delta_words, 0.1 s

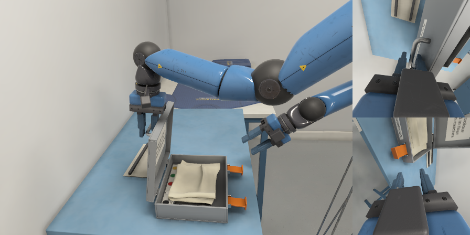R 219 478 807, -80 59 13, -58 -81 9, 45. L -107 358 711, -10 99 2, 98 10 -16, 26. Base. Camera 579, -3 41 91, 100 7 0

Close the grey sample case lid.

R right 0 L right 17 down 5 near 2 tipleft 4 open 1 B501500500
